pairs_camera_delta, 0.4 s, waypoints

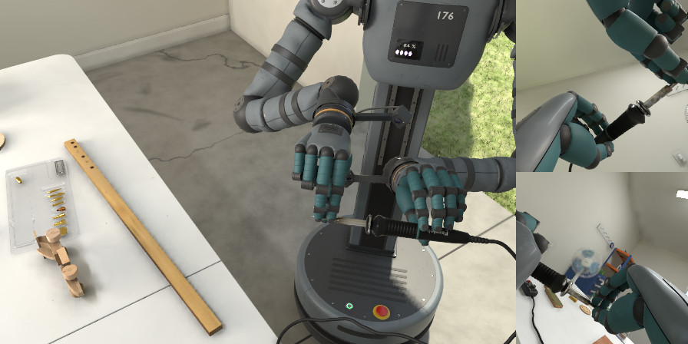R 94 56 734, -18 98 -9, -17 -12 -98, 0, tips 15 39 124, 23 54 125, 6 54 125, -10 40 61, -20 39 55. L 226 76 715, -3 73 -68, 3 68 73, 16, tips 14 -30 124, 21 -60 125, 4 -61 126, -13 -57 121, -28 -57 109. Camera 771, 0 -74 -67

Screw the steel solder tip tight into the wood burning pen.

R: position x=-1 y=+1 z=-2 rotation rx=+0.0 ry=-0.5 rz=-0.5 grip=-1 thumb thumb_x=+1 thumb_y=+7 thumb_z=-2 index index_x=-1 index_y=-3 index_z=-1 middle middle_x=+0 middle_y=-4 middle_z=-2 ring ring_x=+0 ring_y=+1 ring_z=-4 little little_x=+0 little_y=+0 little_z=-3 | L: position x=+0 y=+0 z=+0 rotation rx=+0.0 ry=-0.1 rz=+0.1 grip=-15 thumb thumb_x=+2 thumb_y=-19 thumb_z=-6 index index_x=-1 index_y=+10 index_z=-4 middle middle_x=+0 middle_y=+5 middle_z=-2 ring ring_x=+1 ring_y=+3 ring_z=-1
